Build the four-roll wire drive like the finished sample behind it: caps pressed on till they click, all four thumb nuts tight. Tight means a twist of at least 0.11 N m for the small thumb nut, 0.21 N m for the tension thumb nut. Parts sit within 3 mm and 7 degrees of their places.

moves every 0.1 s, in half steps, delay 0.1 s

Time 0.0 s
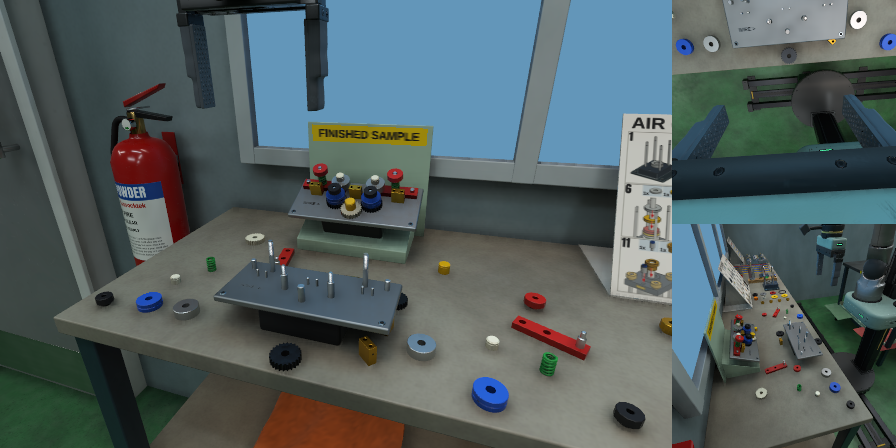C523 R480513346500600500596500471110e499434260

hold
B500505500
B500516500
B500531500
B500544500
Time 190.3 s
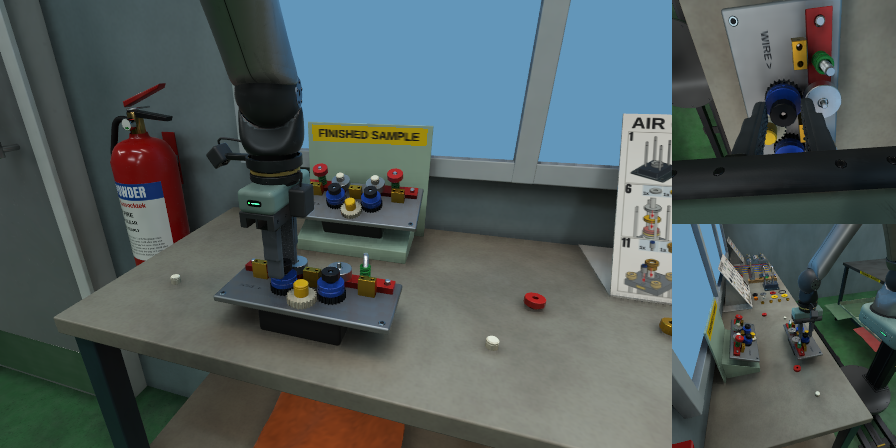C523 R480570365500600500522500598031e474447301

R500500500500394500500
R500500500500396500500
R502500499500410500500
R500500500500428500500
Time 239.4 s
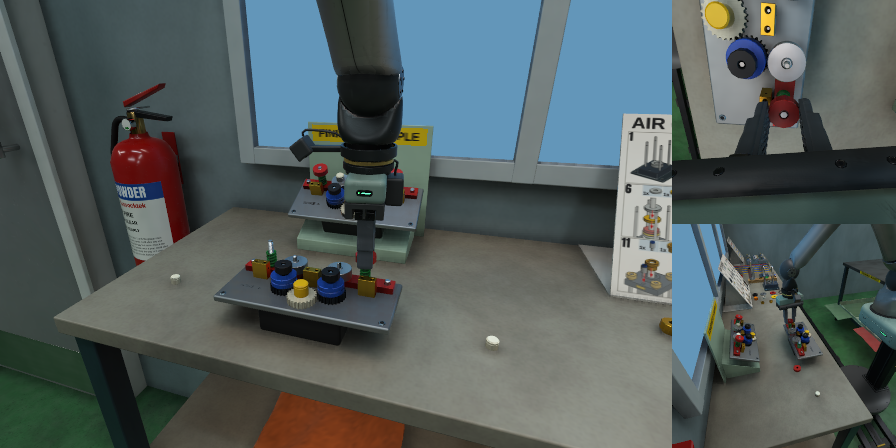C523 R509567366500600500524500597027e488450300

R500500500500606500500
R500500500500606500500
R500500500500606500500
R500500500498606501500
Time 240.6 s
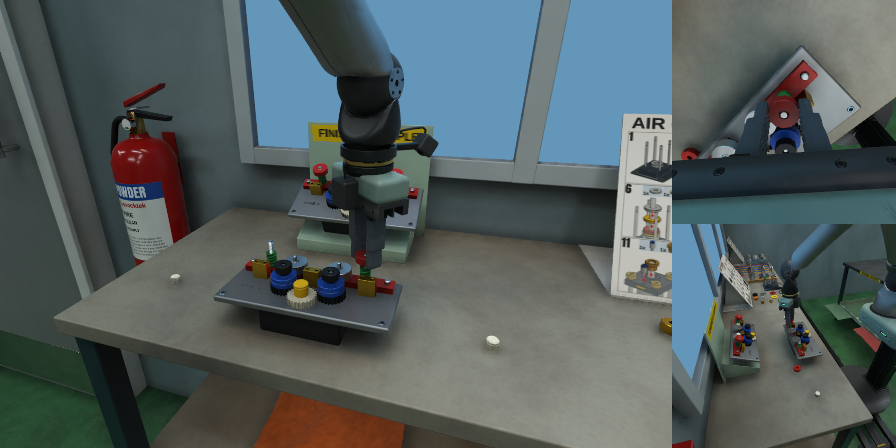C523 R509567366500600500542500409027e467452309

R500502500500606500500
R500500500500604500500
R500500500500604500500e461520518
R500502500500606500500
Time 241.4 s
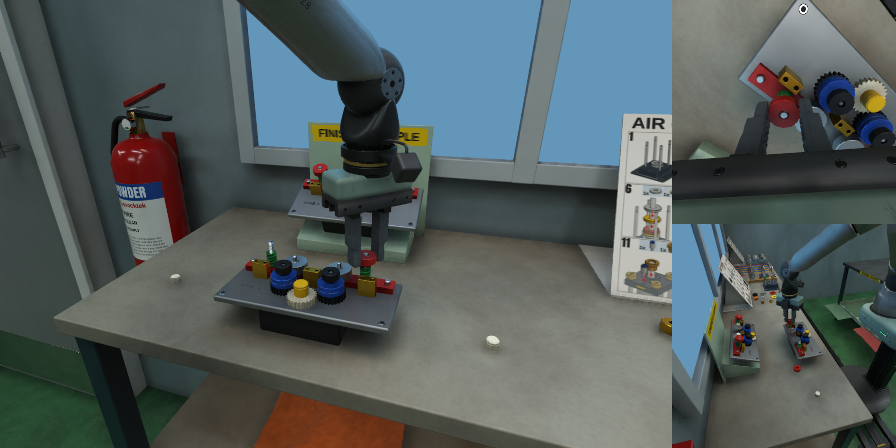C523 R509567366500600500409500459027e452460316

R500500500500520500500
hold
hold
R500500500500500500515
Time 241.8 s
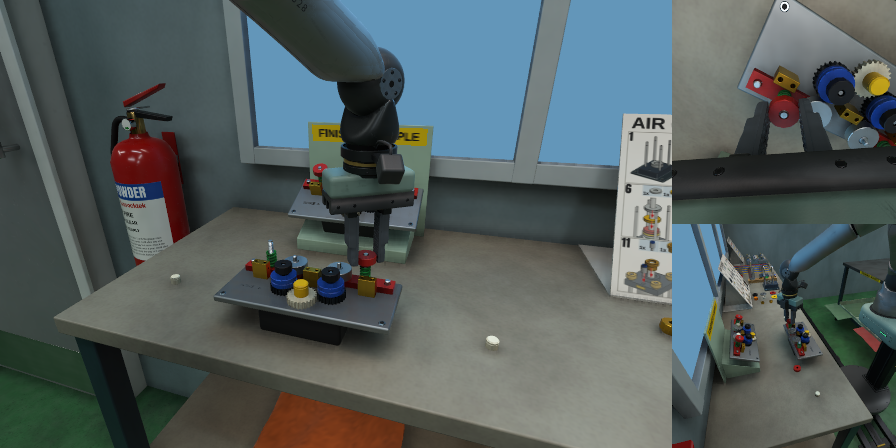C523 R509567366500600500404500472027e450461316

R500500500500500500509
hold
hold
R500500500500496500500
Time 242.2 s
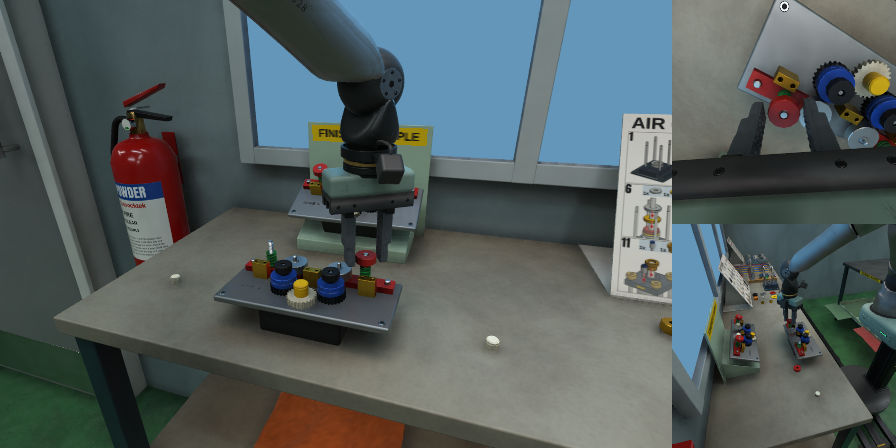C523 R509567366500600500404500472036e450461316

R500500500500470500500
R500500500500438500500
R500500500500414500500
R500500500500400500500
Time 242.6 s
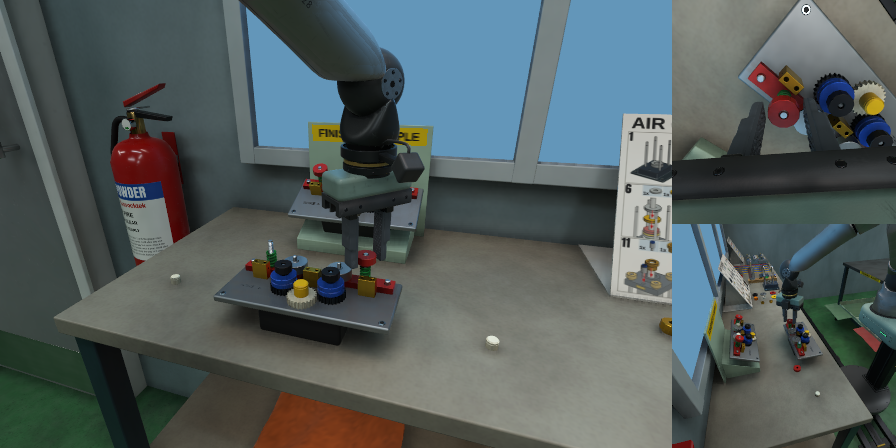C523 R509567366500600500418500443036e453459315

R500500500500396500500
R500500500500394500500e528484489
R500500500500394500500
R500500500500394500500
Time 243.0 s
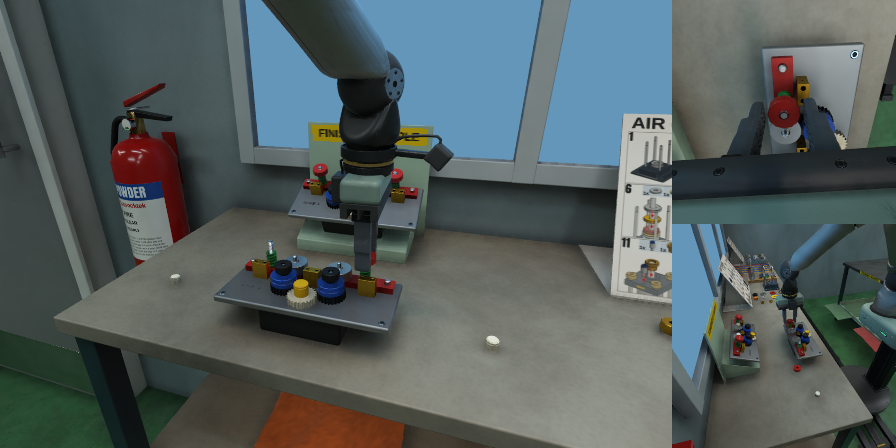C523 R509567366500600500485500401036e460455312

R502500499500394500500
R500500500500394500500
R500500500500394500500
R500500500500394500500
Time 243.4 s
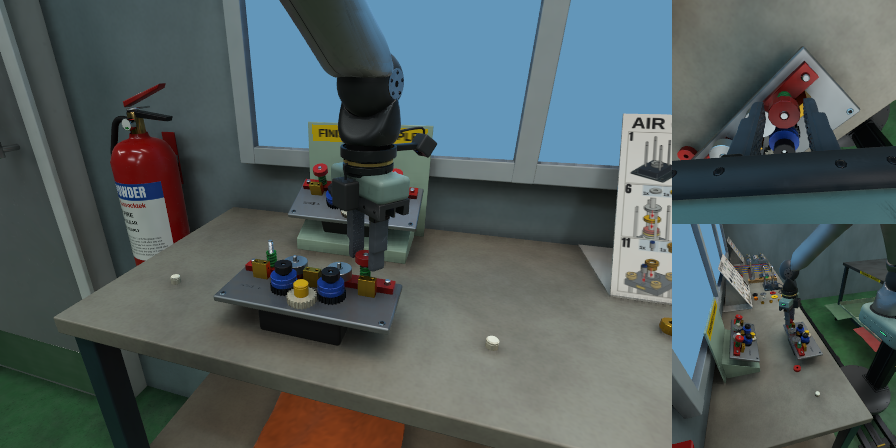C523 R509567366500600500562500422036e468452309

R500500500500394500500
R500500500500394500500
R500500500500394500500e526496487
R500498500501394502500
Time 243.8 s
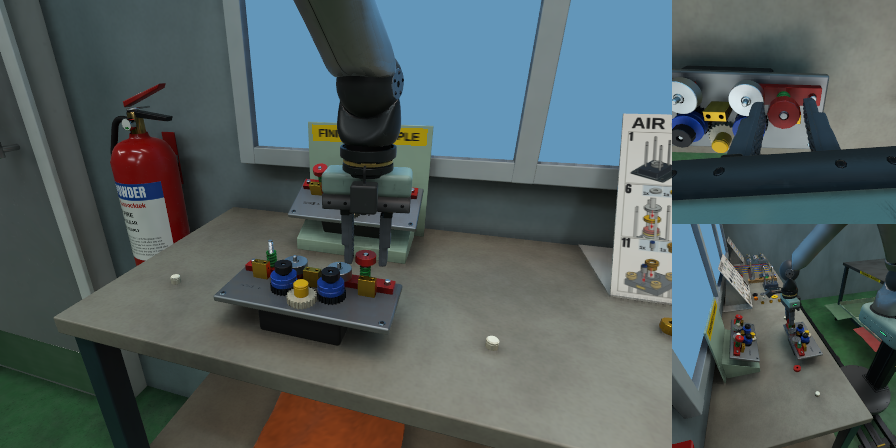C523 R509567366500600500600500492036e475450306

R500500500500394500500
R502500499500394500500
R498500501500394500500
R500500500500394500500
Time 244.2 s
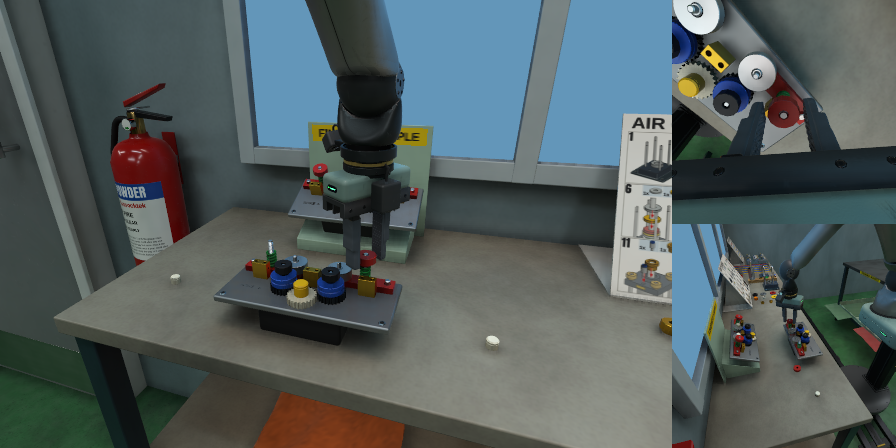C523 R509567366500600500573500568036e482450303

R500500500500392500500
R500500500500392500500
R500500500500394500500e525502492
R500500500500394500500
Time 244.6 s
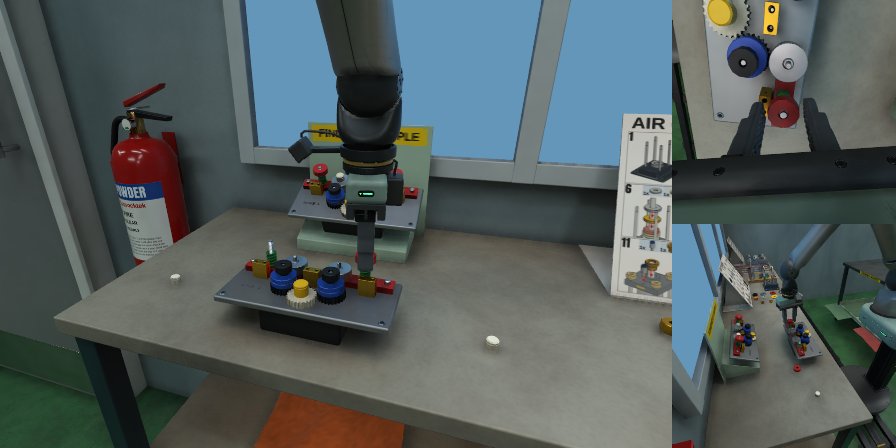C523 R509567366500600500499500600036e488450300

R500500500500394500500
R500500500501398502500
R500500500501410502500
R500500500500428500500
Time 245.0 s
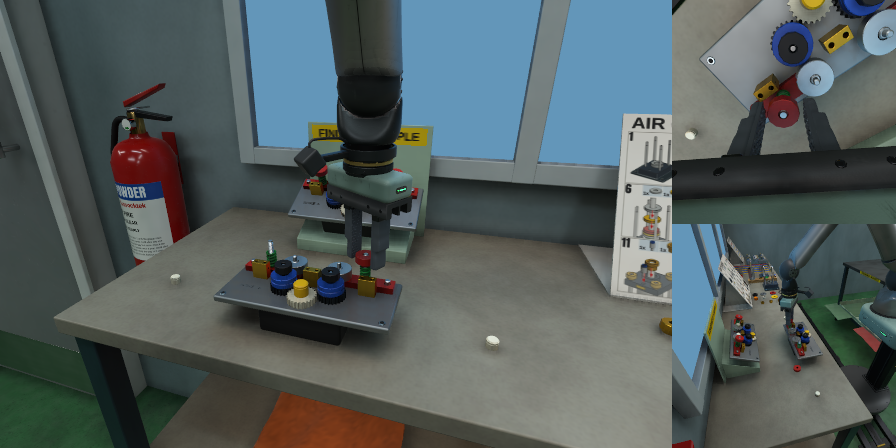C523 R509567366500600500428500570036e495451298

R499500498500458500500
hold
hold
R501500502500500500483
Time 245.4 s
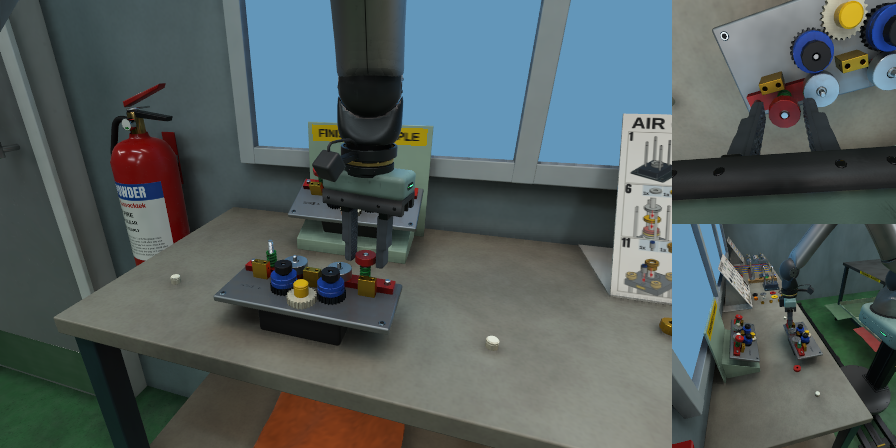C523 R509567366500600500412500548036e498451297

hold
R500500500
hold
R500500500500504500492
R500500500500514500500
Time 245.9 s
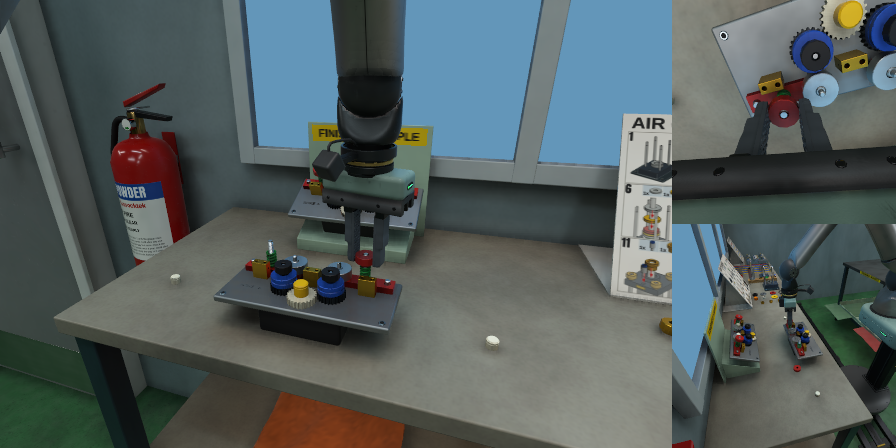C523 R509567366500600500412500548027e498451297

R500500500500530500500
R500502500500564500500
R500502500500592500500
R500502500500604500500e464494513
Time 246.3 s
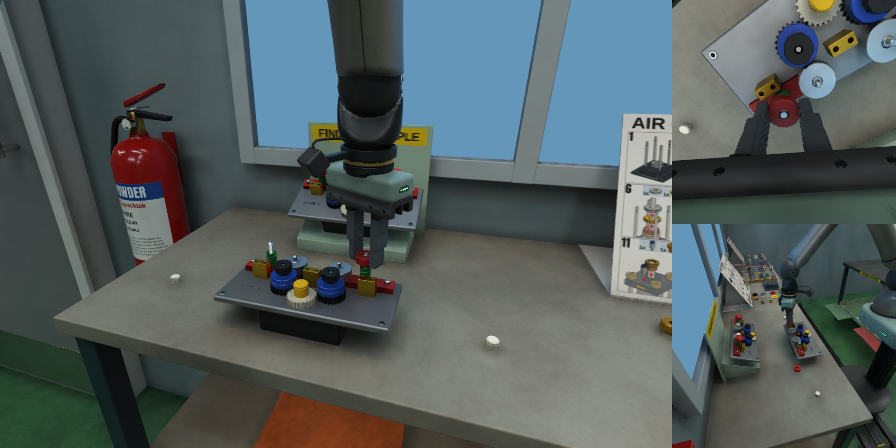C523 R509567366500600500436500577027e496451298

R500502500500606500500
R500502500500606500500
R500502500500606500500
R500502500500606500500
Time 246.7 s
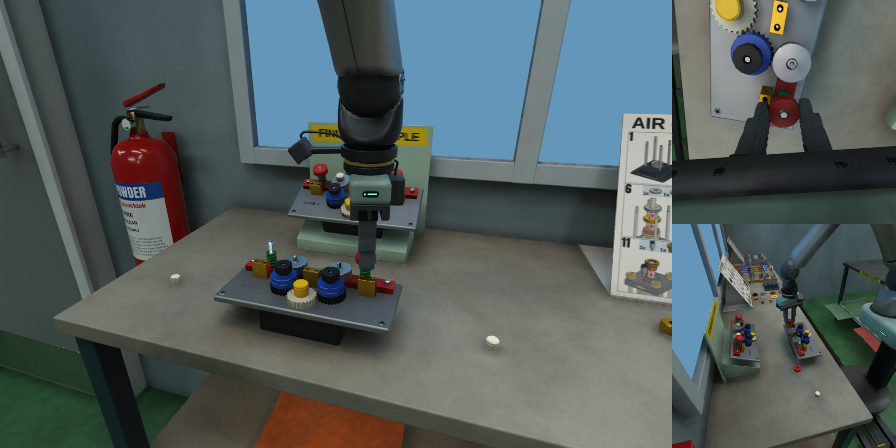C523 R509567366500600500512500599027e489450300

R500502500500606500500
R500502500498606501500
R500502500498606501500
R500502500498606501500
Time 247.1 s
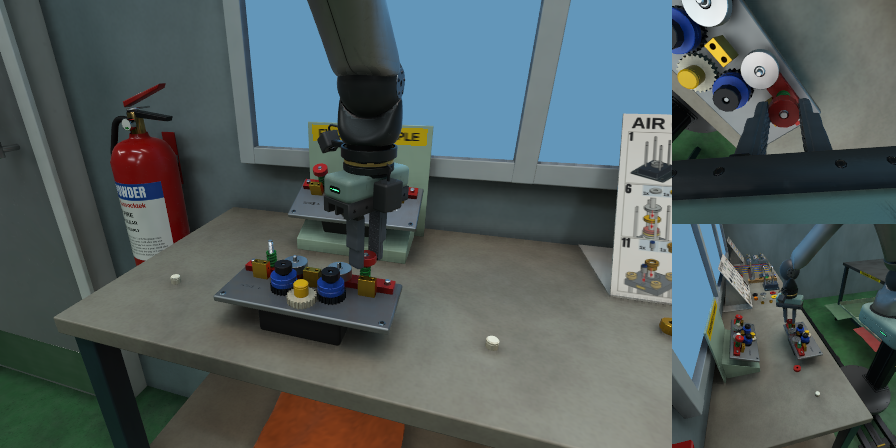C523 R509567366500600500581500559027e482450303

R500502500498606501500e465506515
R500502500498606501500
R500502500500606500500
R501502502500606500500
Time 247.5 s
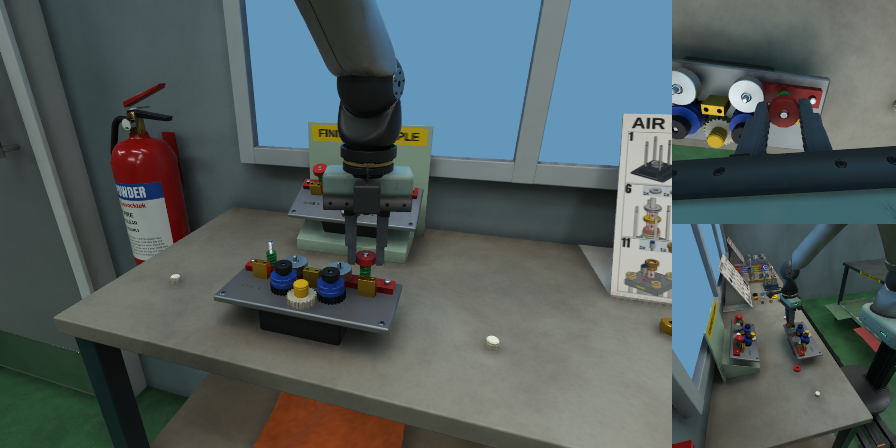C523 R509567366500600500598500481027e475451305

R501502502500606500500
R501502502500606500500
R500502500498606501500
R500502500500606500500
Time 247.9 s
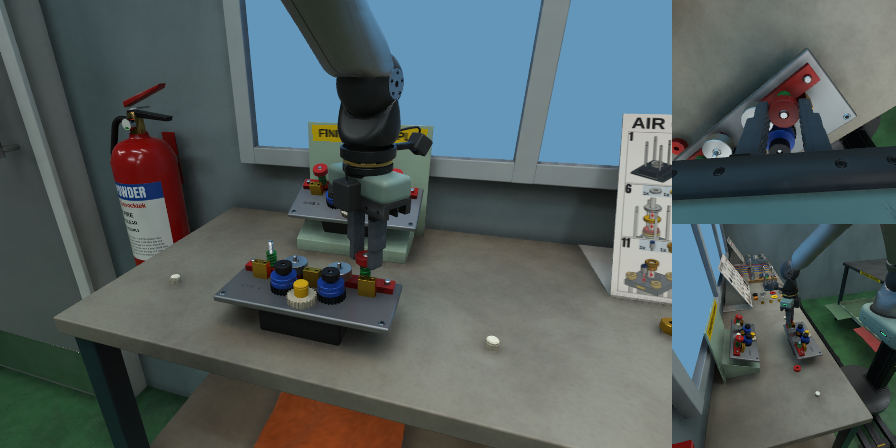C523 R509567366500600500553500415027e468452308

R500502500500606500500e463514518
R500502500500606500500
R500502500500606500500
R500502500500606500500
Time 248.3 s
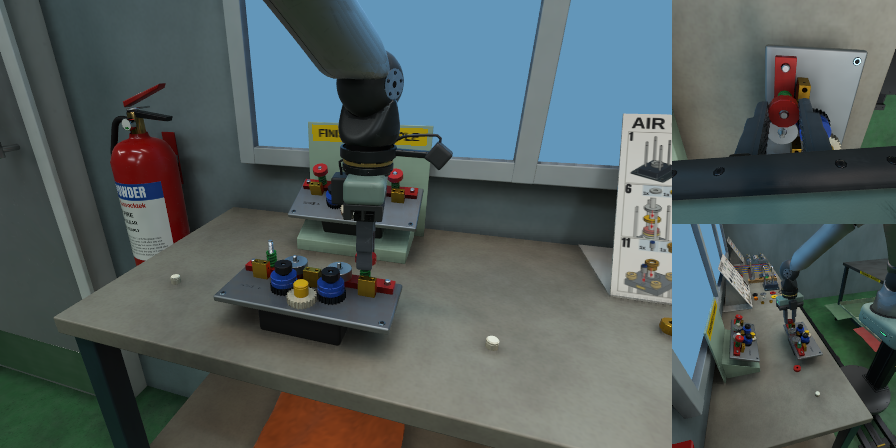C523 R509567366500600500474500403027e461455312

R500502500500600500500
R500502500500574500500
R500502500498544501500
R500502500498522501500
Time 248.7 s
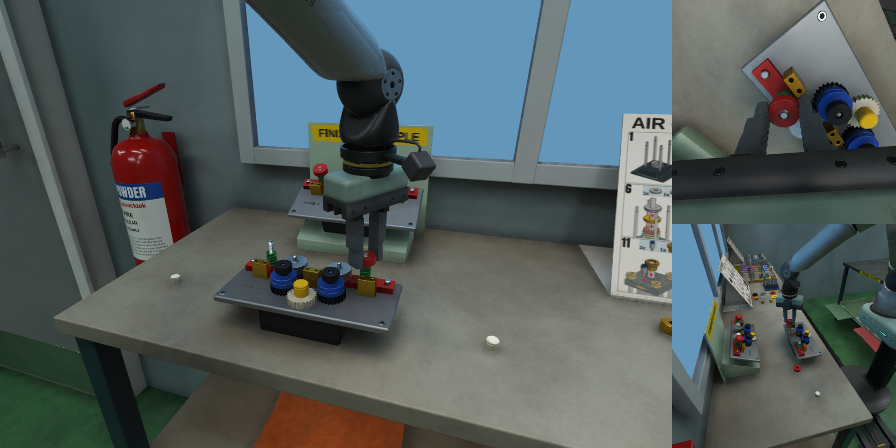C523 R509567366500600500422500438027e455458314

hold
hold
R500502500500522500500
R500502500500542500500e482512509
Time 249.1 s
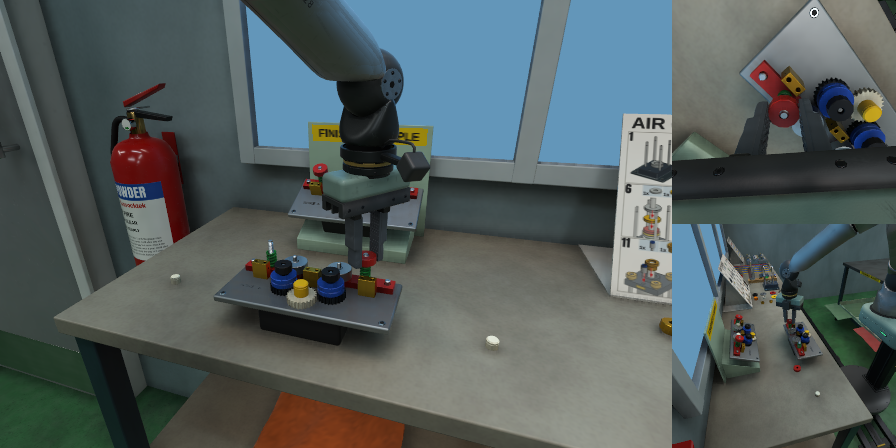C523 R509567366500600500417500444027e454459315

R500502500500530500500
R500502500500512500500
hold
hold
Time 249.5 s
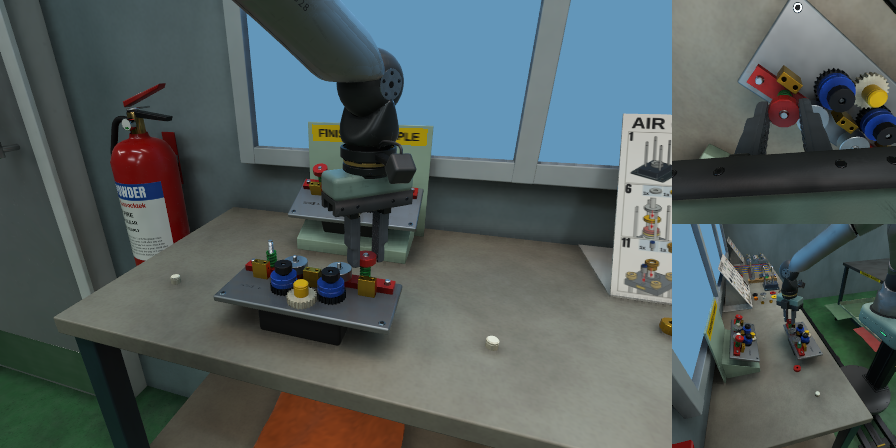C523 R509567366500600500409500459027e451460316

R500500500500502500515
R500500500500502500509
hold
hold
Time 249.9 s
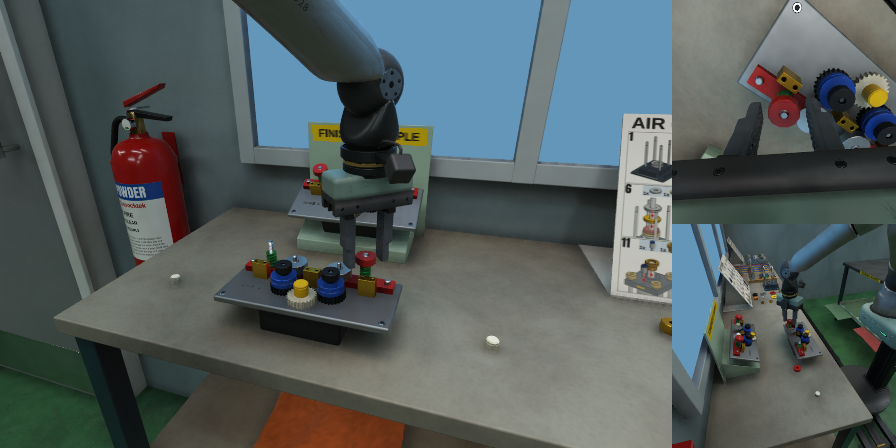C523 R509567366500600500408500460036e451460316

R500492500
R500478500
R489464505500496500500
R471456514500490500500
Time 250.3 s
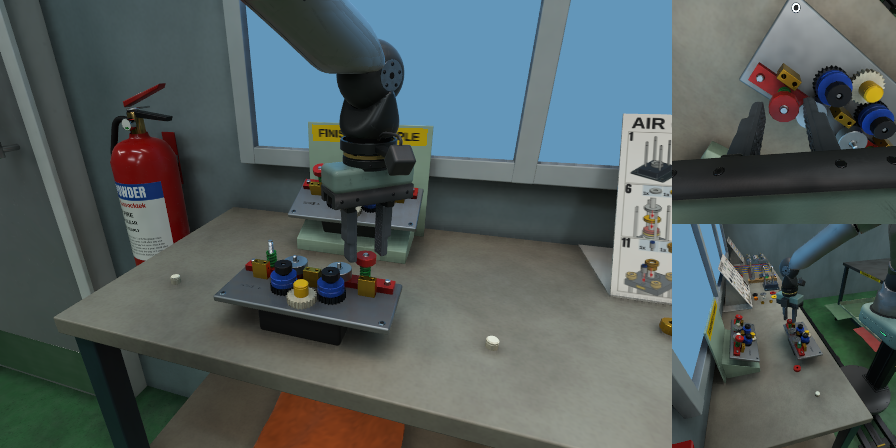C523 R509564366500600500409500460036e451459315

R446464524500482500500
R421484537500472500500
R404502545500466500508
R400510546500464500500
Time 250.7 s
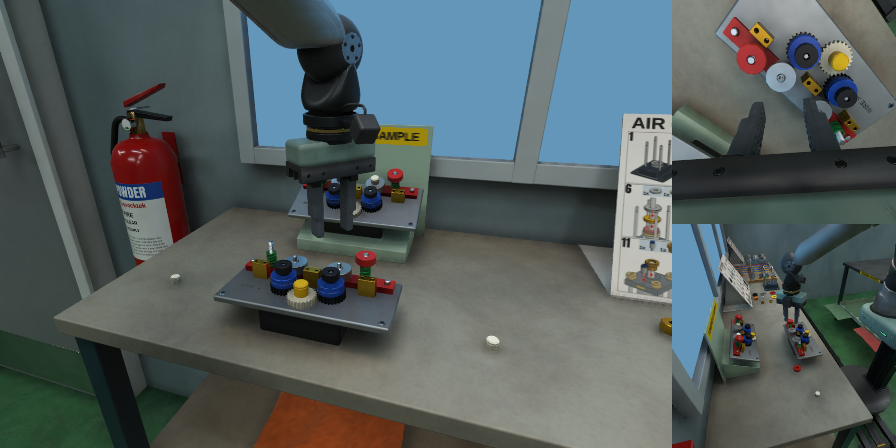C523 R495558373500600500417500445036e446456311

R400512546500464500500
R402514546500464500500e461520508
R408522542500466500500
R415536539500470500500
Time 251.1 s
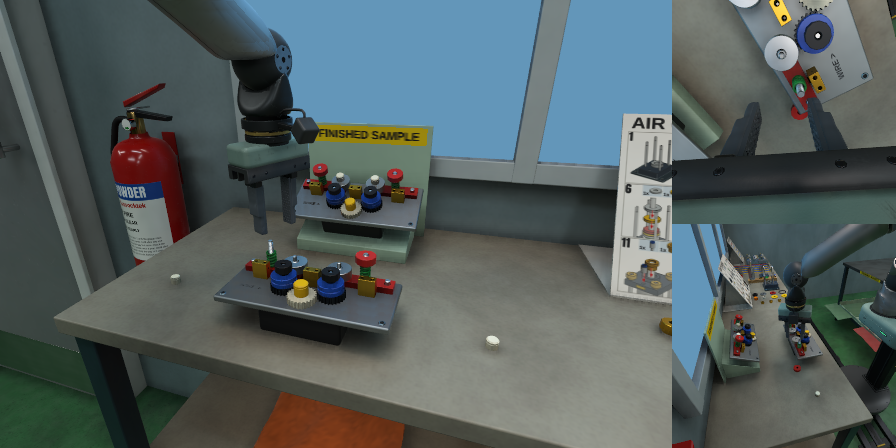C523 R473561383500600500435500424044e438459311

R435546529501478502500
R463552518501488502500
R486546508500494500500
R495534503
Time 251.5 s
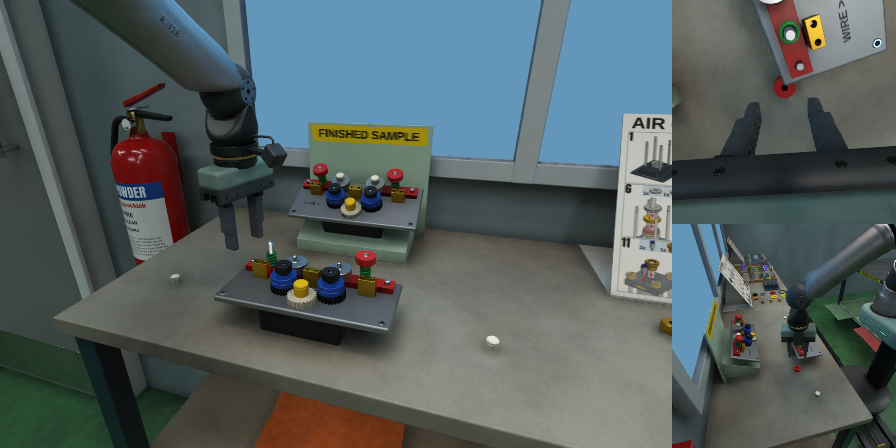C523 R461572388500600499447499415044e433466315

R500518500
hold
R500500500
hold
hold
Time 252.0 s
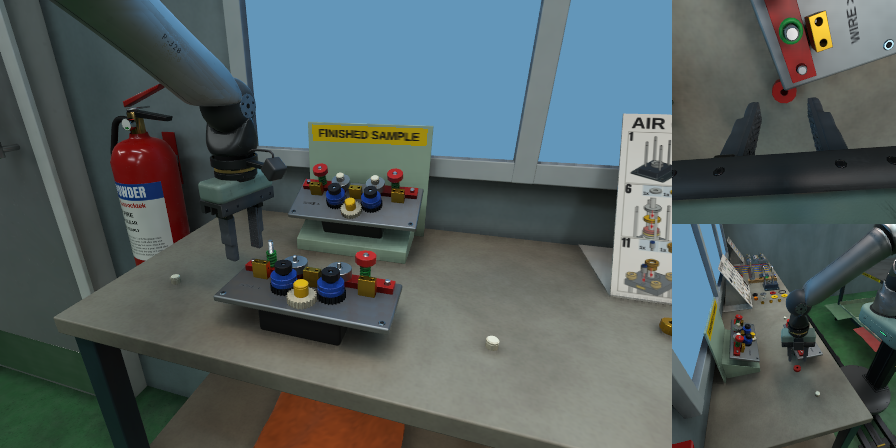C523 R461575388500600500447500415044e433468317

R500508500500506500500
R498520501500514500500
R498532501500520500500
R500542500500522500500
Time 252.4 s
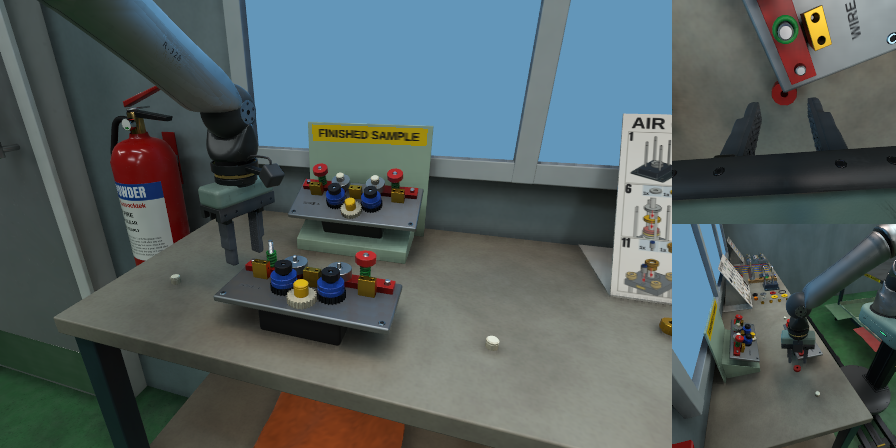C523 R460578388500600500441500419044e432469318

R500546500501516502500
R500540500
R500528500
R499518498
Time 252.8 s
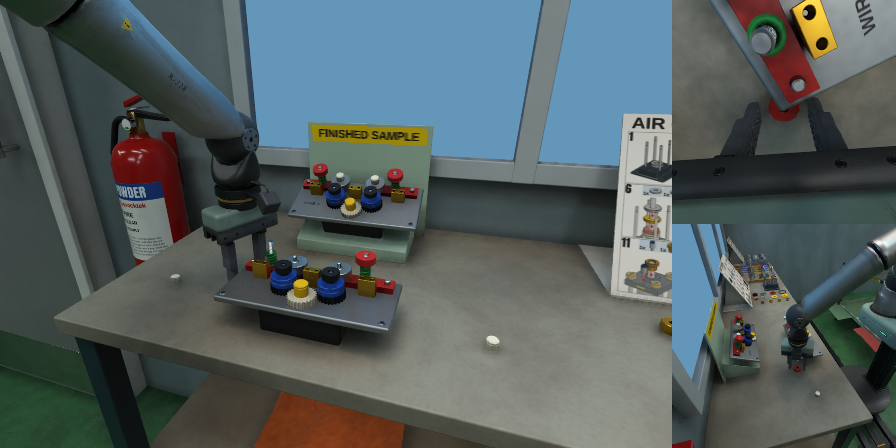C523 R460587388499600500434499425044e431474322

hold
R500502500
hold
R500500500500500500481
hold
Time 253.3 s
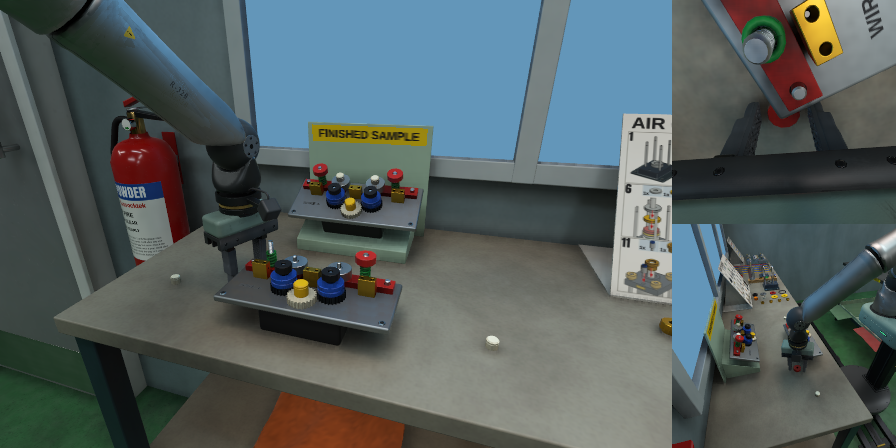C523 R460589388499600500434499425044e432475322

hold
hold
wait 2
R497488503
R493472506
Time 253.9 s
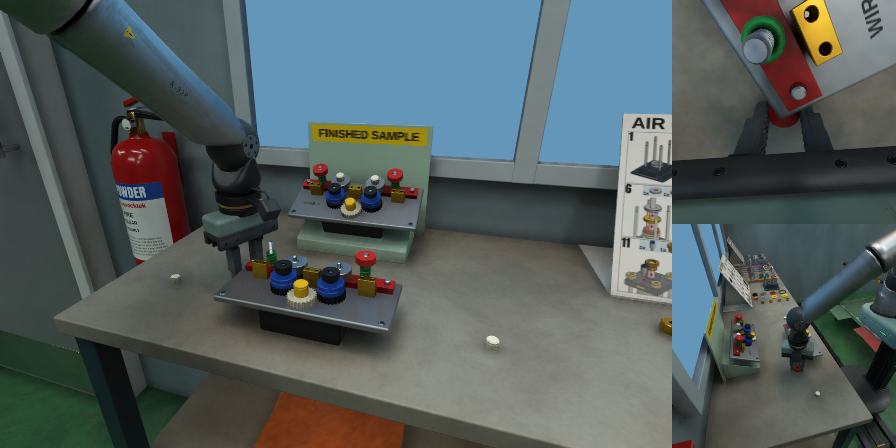C523 R460589388499600500434499425028e431475322

R495450503
R498432501500496500500
R503430497500480500500e501466473
R507442494500462500500e509468477
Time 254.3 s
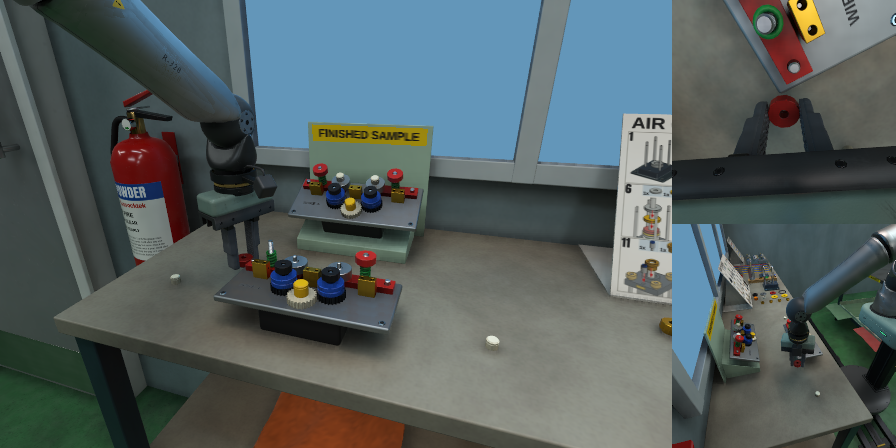C523 R459578389499600500435500424028e431470319

R511458493500444500500e522468482
R514470490500432500500
R513478488500426500500
R513480488500426500500
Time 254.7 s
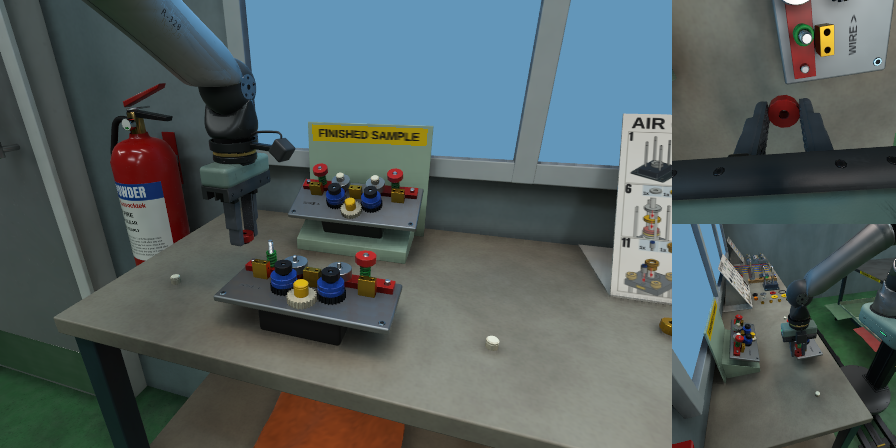C523 R461568387499600500470500404028e436463314

R513480488500426500500
R513480488500426500500
R513480488500426500500
R513480488500426500500
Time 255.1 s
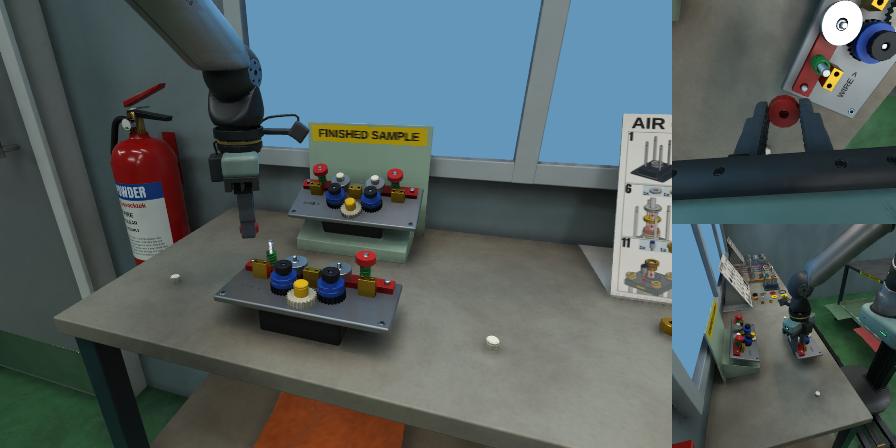C523 R464564385499600500527500404028e443457311

R513480488500426500500
R514480490500426500500
R514480490500426500500
R513480488499426498500
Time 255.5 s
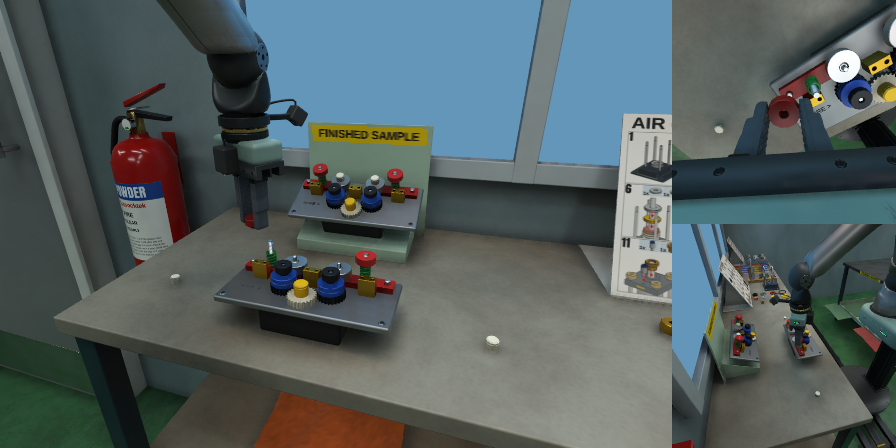C523 R468559382499600500575500434028e450453308

R513480488499426498500
R513480488498426501500
R513480488498426501500e521486484
R513480488500428500500e516488483
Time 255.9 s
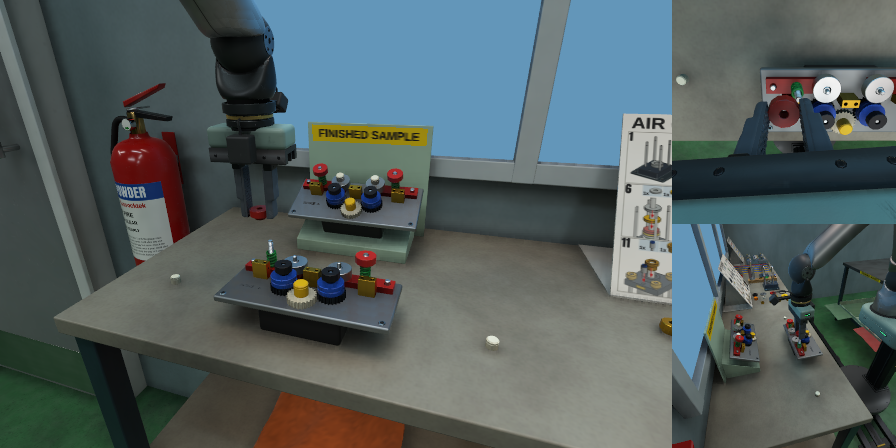C523 R471555380500600499599500486028e456449304

R510486491500436500500
R511492493500448500500
R507500494500462500500
R505504495500474500500
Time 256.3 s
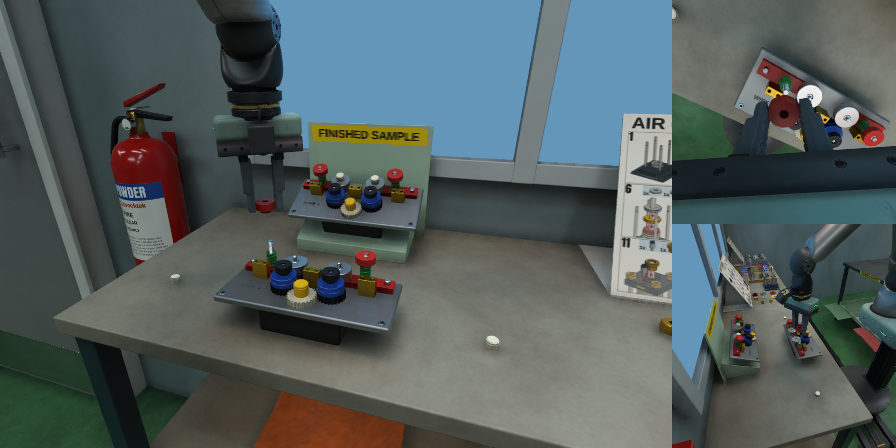C523 R473552378500600499594500534028e460447301

R501508498500486500500
R500508500
hold
hold
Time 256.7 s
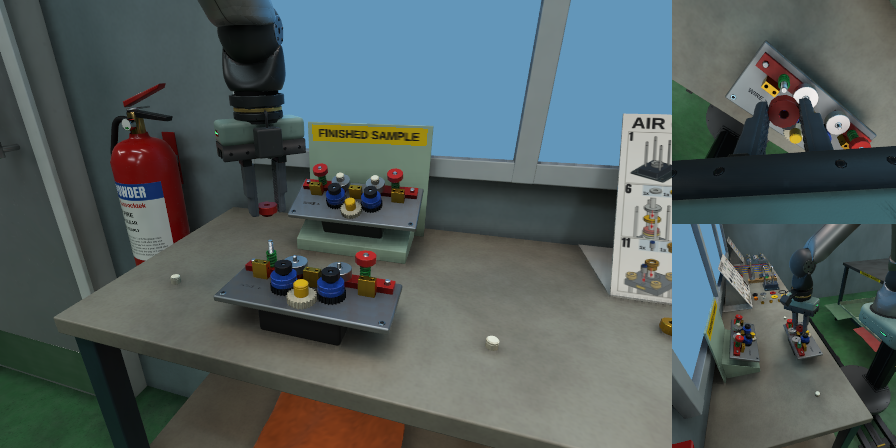C523 R474553377500600500589500546028e461447301

hold
R502512499500500500490
R502524499
R500538500
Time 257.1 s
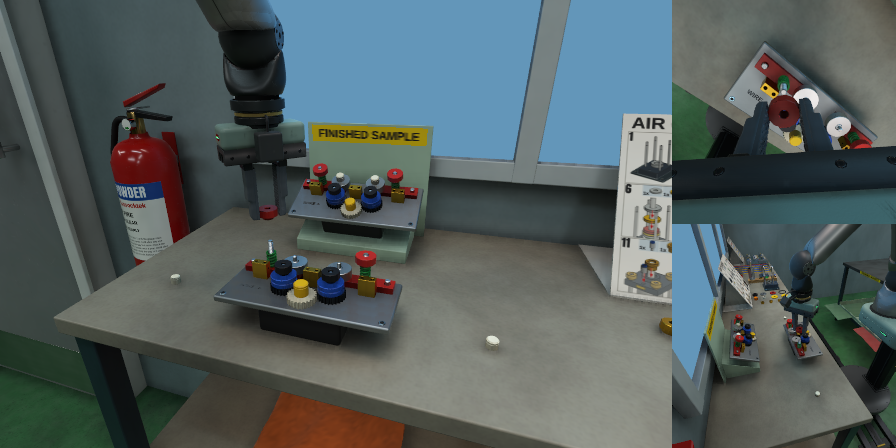C523 R474555377500600499589500546028e461447302

R500544500502500499500
R500540500
R500528500
R500522500
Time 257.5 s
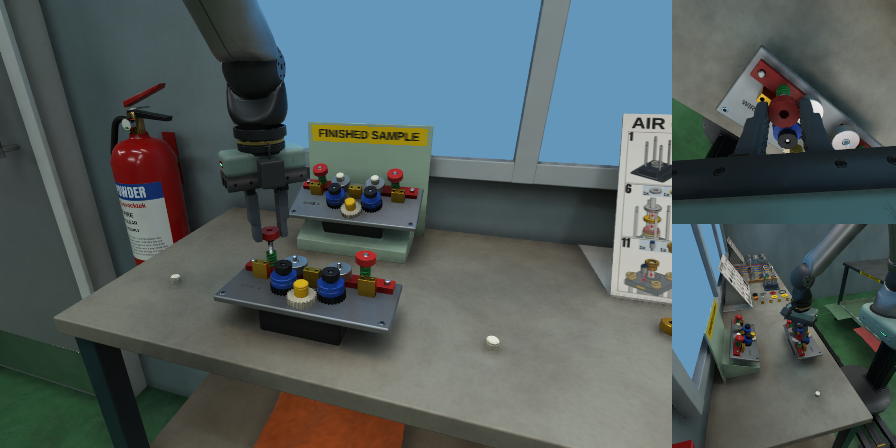C523 R474563377501600500589499546028e461450305

R500518500
R500510500
hold
hold
R500502500500514500500
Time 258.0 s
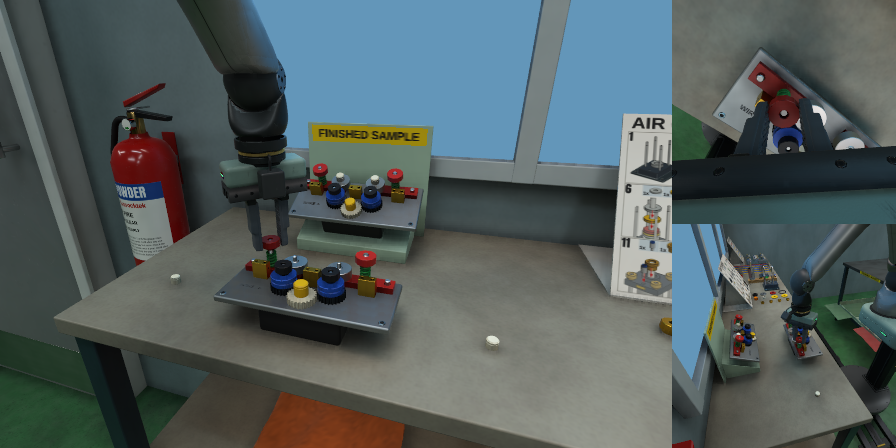C523 R474566377501600500589499546028e461451307

R500502500500534500500
R500502500500566500500
R500502500500594500500
R500502500500606500500
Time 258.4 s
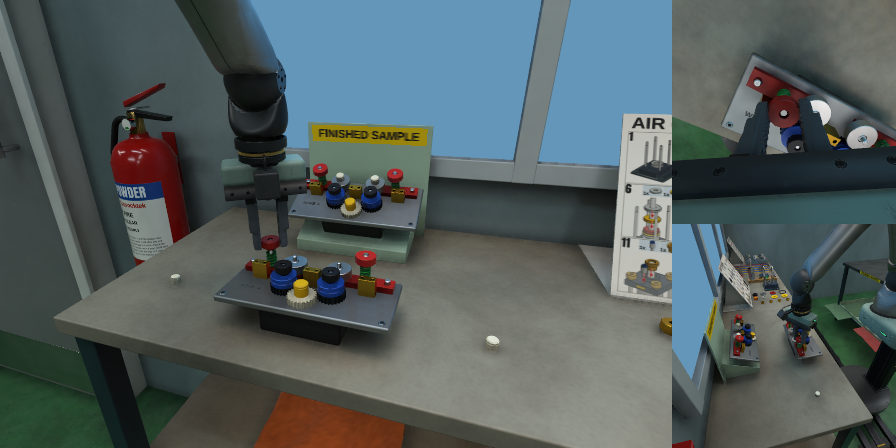C523 R474566377500600500598500520027e459451307

R500502500500608500500e461510508
R500502500500608500500
R500502500500608500500
R500502500501608502500
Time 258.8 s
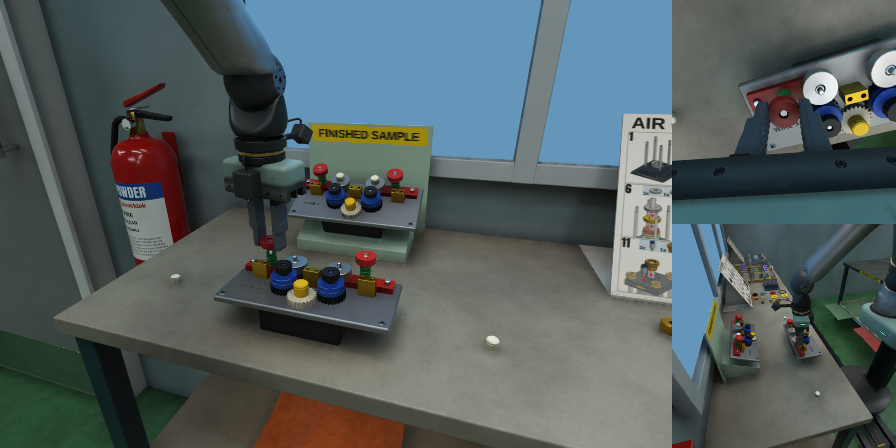C523 R474566377500600500582500442027e451453308

R500502500501606502500
R500502500498608501500
R500502500500608500500e461518508
R501502502500608500500
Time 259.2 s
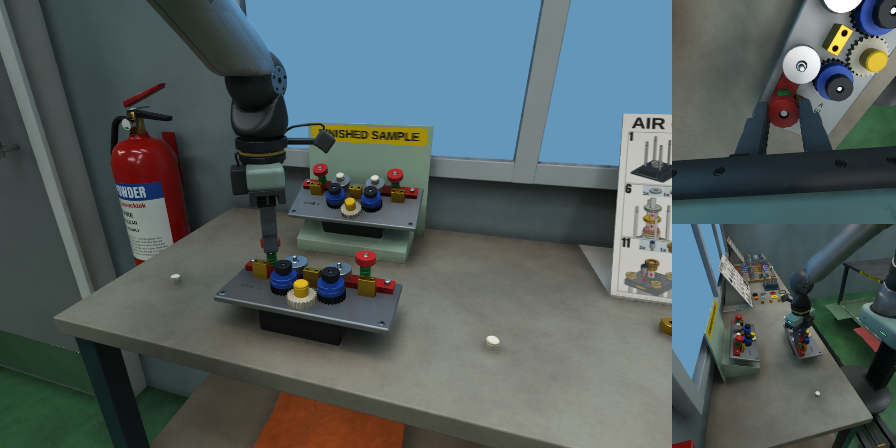C523 R474567377500600499513499401027e444455310

R502502499500608500500
R502502499500606500500
R502502499500606500500
R502502499500608500500e458528507
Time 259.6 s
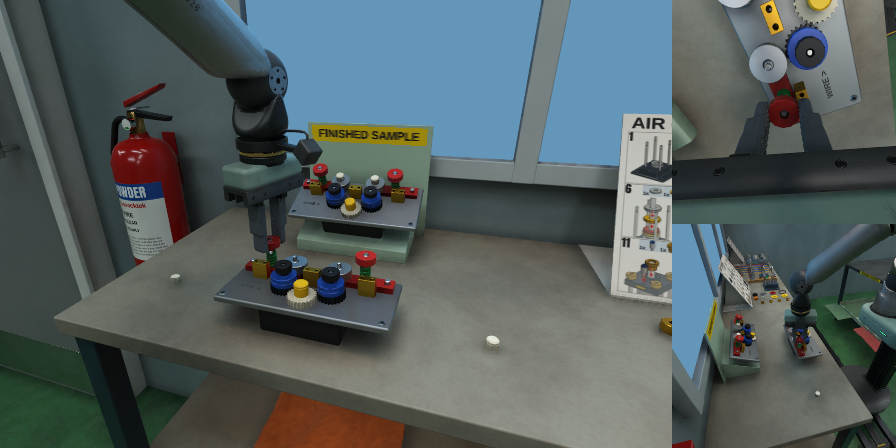C523 R474567377499600500436499423027e436459311

R502502499500602500500
R502502499500576500500
R502502499500548500500
R502502499500522500500
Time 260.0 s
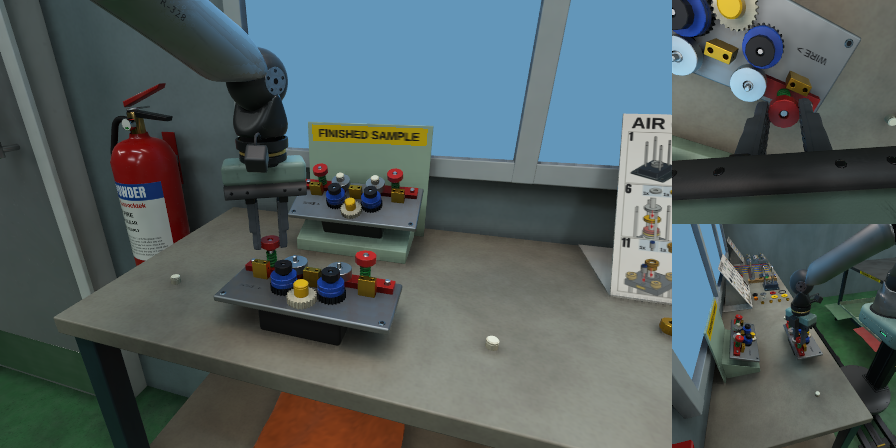C523 R474567377499600501401499484027e429464312

R502502499500506500500
hold
hold
R502502499500500500515
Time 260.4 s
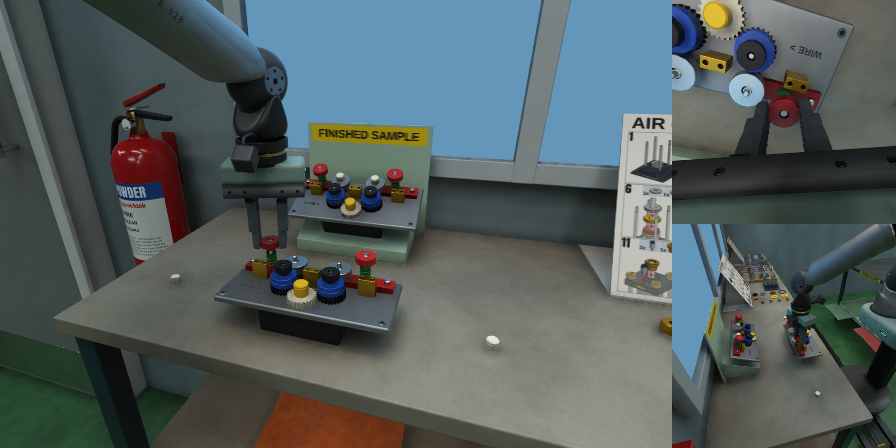C523 R474567377499600501400499495027e428465312

R502500499498494499509
R500500500498468499500
R498500501500438500500
R500500500502414499500
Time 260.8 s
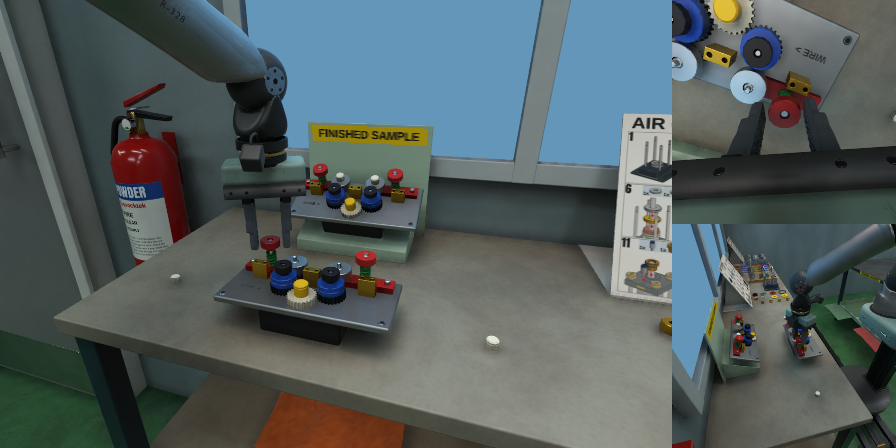C523 R474567377500600500402500478036e429465312

R500500500500400500500
R500498500500396500500e531480494
R500498500500394500500
R499500498500392500500
